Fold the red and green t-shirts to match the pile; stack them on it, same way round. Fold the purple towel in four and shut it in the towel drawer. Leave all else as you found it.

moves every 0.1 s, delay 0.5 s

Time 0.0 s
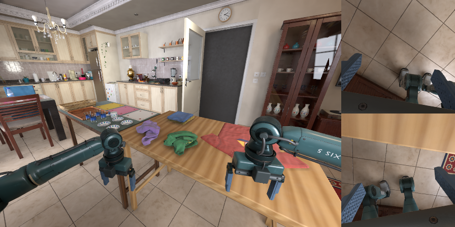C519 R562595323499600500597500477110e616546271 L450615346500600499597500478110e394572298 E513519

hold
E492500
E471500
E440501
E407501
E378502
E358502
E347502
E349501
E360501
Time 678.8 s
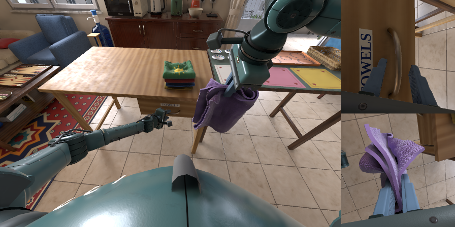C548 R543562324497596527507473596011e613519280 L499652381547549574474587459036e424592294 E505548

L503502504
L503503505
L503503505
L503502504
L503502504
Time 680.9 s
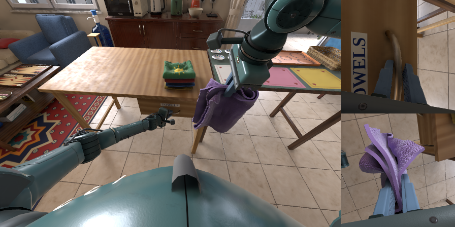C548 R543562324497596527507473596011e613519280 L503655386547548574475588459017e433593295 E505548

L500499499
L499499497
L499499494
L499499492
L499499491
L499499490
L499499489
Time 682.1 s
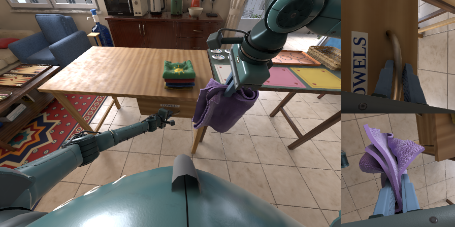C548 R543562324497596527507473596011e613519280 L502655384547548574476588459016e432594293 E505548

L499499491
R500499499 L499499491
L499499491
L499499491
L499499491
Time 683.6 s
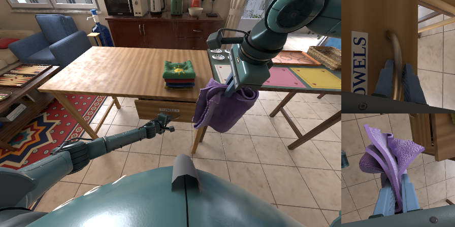C548 R543562324497596527507473596011e613519280 L501655374547548574476588459016e424597288 E505548

L499499491
L499499491
L499499491
L499499490
L499499490
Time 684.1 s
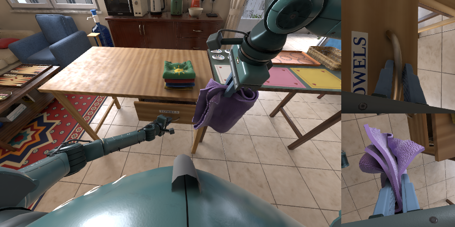C548 R543563324497596527507473596011e613519280 L501655371547548574476588459016e422597287 E505548

L499499490
L499499491
L499499491
L499499490
L499499490
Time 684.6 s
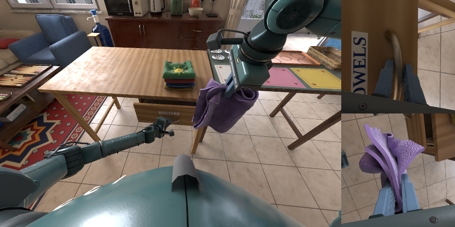C548 R543563324497596527507473596011e613519280 L501655368547548574476588459016e420598285 E505548

L499499490
L499499490
L499499490
L499499491
L499499491
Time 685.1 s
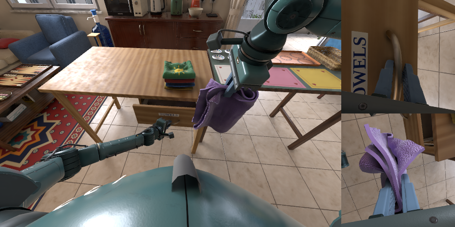C548 R543563324497596527507473596011e613519280 L501655364547548574476588459016e419599283 E505548

L499499490
L499499490
L499499490
L499499491
L499499490
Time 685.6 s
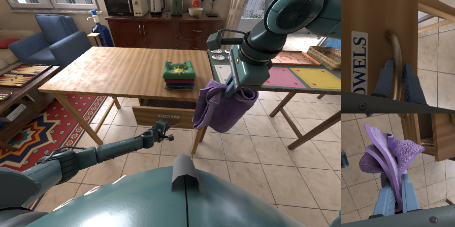C548 R543563324497596527507473596011e613519280 L500655362547548574476588459016e418599282 E505548

L499499490
L499500490
L499500490
L499500490
L499500490
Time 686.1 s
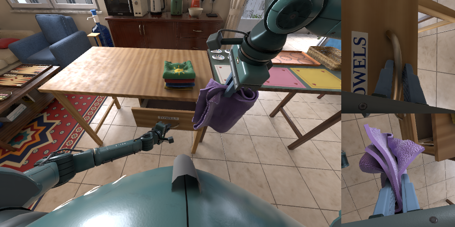C548 R543563324497596527507473596011e613519280 L500655359547548574476588459016e416600280 E505548

L499500490
L499500490
L499500490
L499500490
L499500489
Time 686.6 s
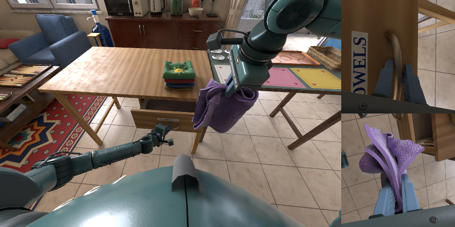C548 R543563324497596527507473596011e613519280 L500655355547548575476588459016e415600278 E505548

L499500489
L499500490
L499500490
L499500490
L499500489
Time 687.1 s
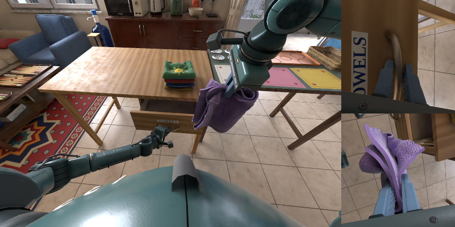C548 R543563324497596527507473596011e613519280 L500655353547548575476588459016e414601277 E505548

L499500490
L499500490
L499500490
L499500489
L499500489
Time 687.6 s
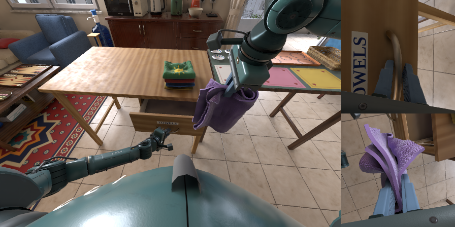C548 R543563324497596527507473596011e613519280 L499655349547548575476588459016e412601275 E505548

L499500490
L499500490
L499500490
L499500489
L499500489e495497500
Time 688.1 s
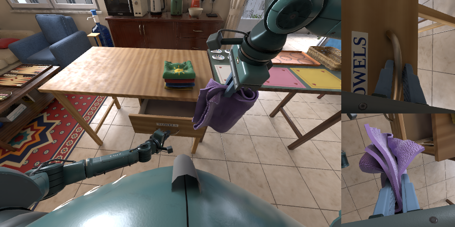C548 R543563324497596527507473596011e613519280 L499655346547548575476588459016e411602272 E505548

L499500489e495497501
L499500490
L499500490
L499500489
L499500489
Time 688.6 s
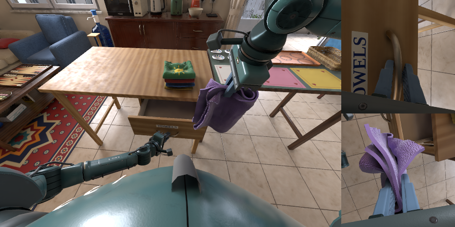C548 R543563324497596527507473596011e613519280 L499655343547548575476588459016e410602271 E505548

L499500490
L499500490
L499500489
L499500489
L499500490
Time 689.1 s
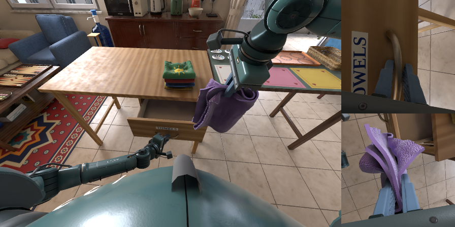C548 R543563324497596527507473596011e613519280 L498655340547548575476588459016e409602270 E505548

L499500490
L499500489
L499500489
L499500489
L499500490
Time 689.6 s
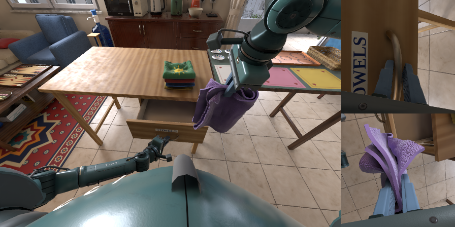C548 R543563324497596527507473596011e613519280 L498655337547548575476588459016e408602268 E505548

L499500489
L499500489
L499500489
L499500490
L499500489
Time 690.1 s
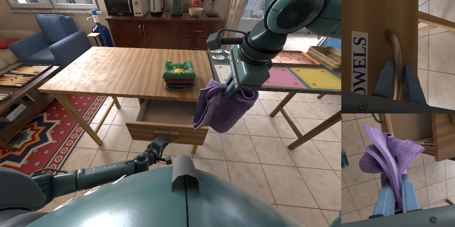C548 R543563324497596527507473596011e613519280 L498655334547548575476588459016e407602266 E505548

L499500489
L499500489
L499500490
L499500489
L499500489
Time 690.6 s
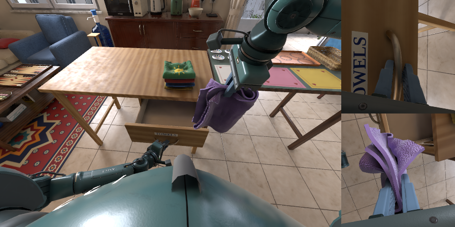C548 R543563324497596527507473596011e613519280 L497655331547548575476588459016e406603264 E505548

L499500489
L499500489
L499500489
L499500489
L499500489
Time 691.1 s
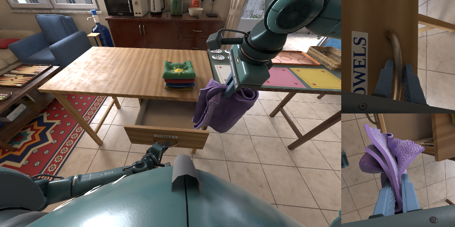C548 R543563324497596527507473596011e613519280 L497655328547548575476588459016e405603263 E505548

L499500489
L499500489
L499500489
L499500489
L499500489
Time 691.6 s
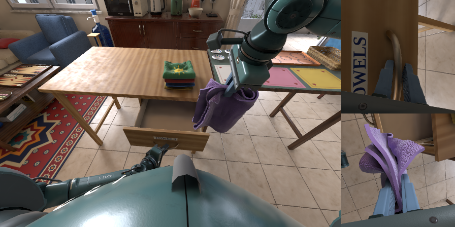C548 R543563324497596527507473596011e613519280 L497655324547548575476588459016e404603260 E505548

L499500489
L499500489
L499500489
L499500489
L499501489
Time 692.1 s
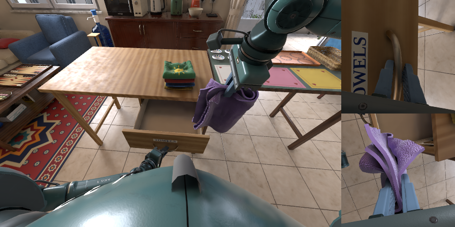C548 R543563324497596527507473596011e613519280 L497655322547548575476588459016e404603259 E505548

L499501489
L499501489
L499501489
L499501488e496497500
L499501488
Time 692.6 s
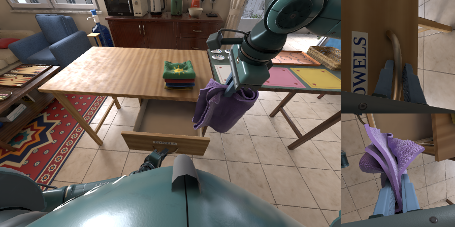C548 R543563324497596527507473596011e613519280 L496655318547548575476588459016e403603256 E505548

L499501489
L499501489
L499501488
L499501488
L499501489
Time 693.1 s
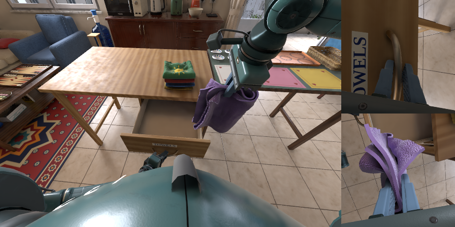C548 R543563324497596527507473596011e613519280 L496655315547547575476588459016e402603255 E505548

L499501489
L499501488
L499501489
hold
hold
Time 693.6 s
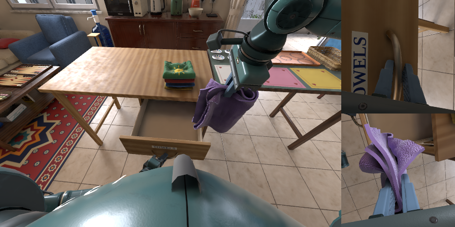C548 R543563324497596527507473596011e613519280 L496655312547547575476588459016e402603254 E505548

hold
R494500502499504501500
R488500505499509503500
R485500507498511504500
R485499508498511504500
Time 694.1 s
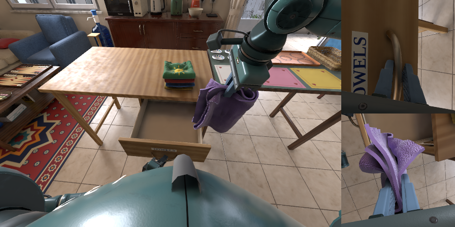C548 R543563324497596527507473596011e613519280 L495655310547547575476588459016e401603252 E505548

R485499508498511504500
R485499507498511504500
R485499507498511504500
R485499507499511504500
R485500507499511504500
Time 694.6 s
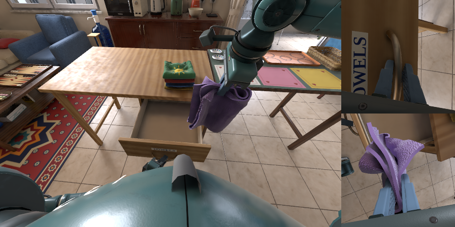C548 R538563326497597525519476595011e610519283 L495655310547547575476588459016e401603252 E505548

R485500507498511505500
R485499507498511505500e487496507
R485499507498511504500
R485499507498510504500
R485499507498510504500
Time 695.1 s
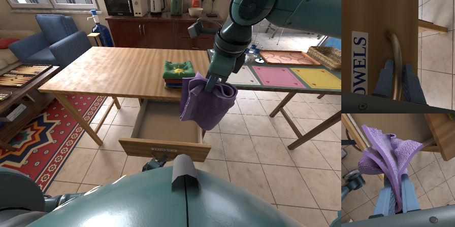C548 R530563331495597523541481589011e602518290 L495655310547547575476588459016e401603252 E505548

R485499507498511504500
R485499507498511504500
R485499507499511504500
R485499507499511504500
R485500507498511504500
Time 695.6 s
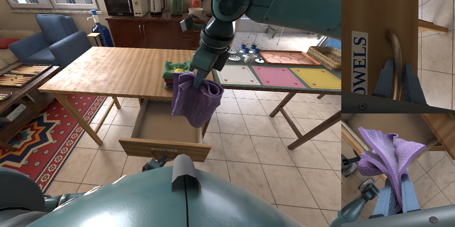C548 R522563335492598520558488581011e595517294 L495655310547547575476588459016e401603252 E505548

R486500507498511504500
R485502507497510504500
R484504507497510504500
R483505507497511504500
R483505507497511504500e484499505
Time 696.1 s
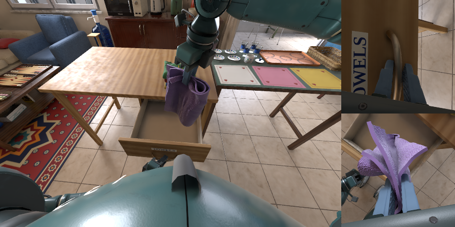C548 R515562338489598519571494570011e589517296 L495655310547547575476588459016e401603253 E505548

R484505507496511504500e484500505
R484505507497511503500
R484506506497510503500
R484506506497510504500
R484505507496511504500
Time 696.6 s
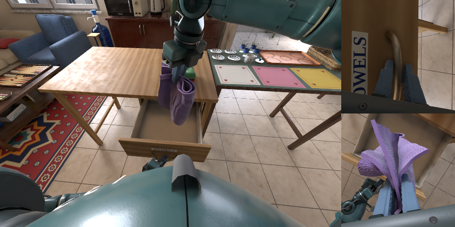C548 R505565342486598516584504554011e580518300 L495655310547547575476588459016e401603252 E505548

R483505507496511504500
R483505507497510504500
R484505507497510504500
R484505507497511504500
R483505507497511504500
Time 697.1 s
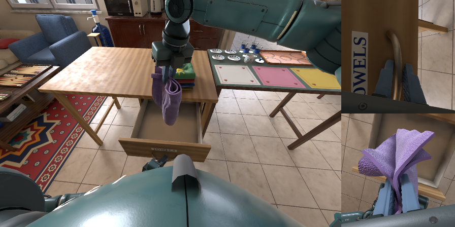C548 R498568346483598513592511538011e574520302 L495655310547547575476588459016e401603252 E505548

R483505507497511503500
R483505507496511503500
R483505507496510504500
R483505507497510504500
R484505507497511504500
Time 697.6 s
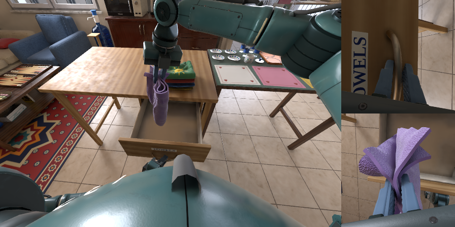C548 R489571350479597510596519520011e565523304 L495655310547547575476588459016e401603252 E505548

R485505506497510504500
R490503504498507502500
Re495497499
hold
hold
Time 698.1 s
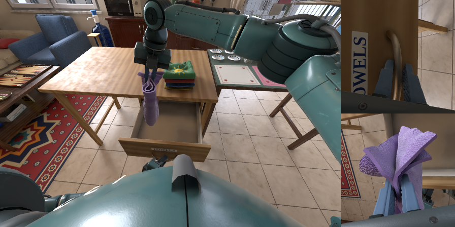C548 R480574354475597508597525500011e556526305 L495655310547547575476588459016e401603252 E505548

hold
hold
hold
hold
hold
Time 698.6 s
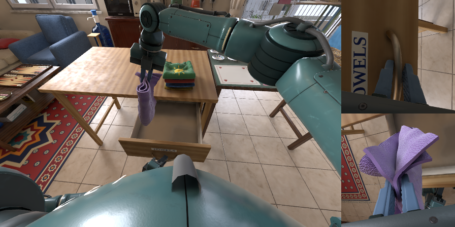C548 R477575355474596508596527492011e551527305 L495655310547547575476588459016e401603253 E505548

hold
hold
hold
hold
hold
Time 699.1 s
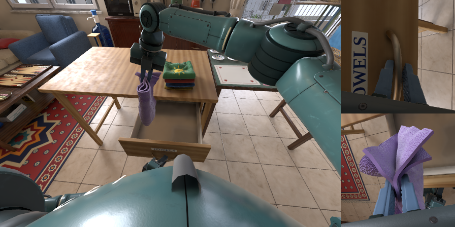C548 R477575355474596508596527492011e551527305 L495655310547547575476588459016e401603252 E505548

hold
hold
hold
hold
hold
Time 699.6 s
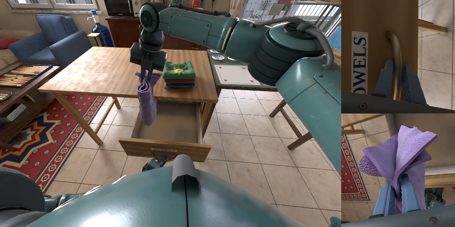C548 R477575355474596508596527492011e551527305 L495655310547547575476588459016e401603252 E505548

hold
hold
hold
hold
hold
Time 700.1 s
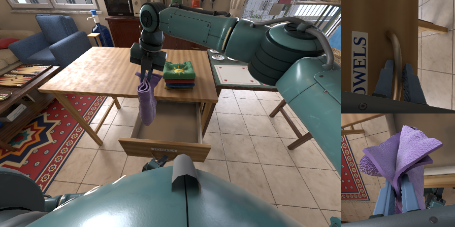C548 R477575355474596508596527492011e551527305 L495655310547547575476588459016e401603252 E505548

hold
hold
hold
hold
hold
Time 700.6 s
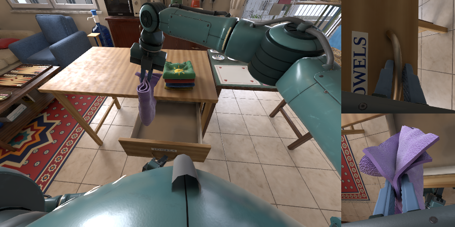C548 R477575355474596508596527492011e551527305 L495655310547547575476588459016e401603252 E505548

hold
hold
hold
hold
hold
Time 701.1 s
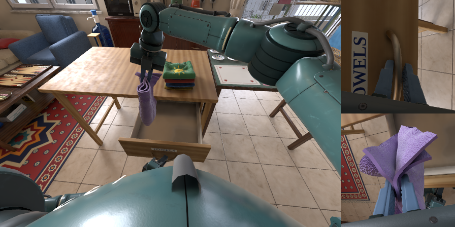C548 R477575355474596508596527492011e551527305 L495655310547547575476588459016e401603252 E505548

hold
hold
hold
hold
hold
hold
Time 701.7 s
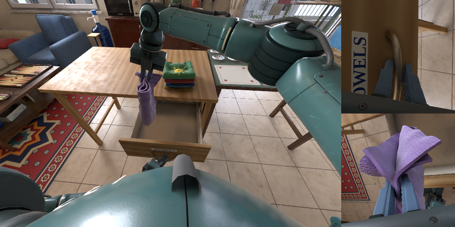C548 R477575355474596508596527492011e551527305 L495655310547547575476588459016e401603252 E505548

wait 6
R495505500500500501500
R491511500500500502500
R489515500
R489515501500501502500
R489514501
R489515500500500502500
R489514500
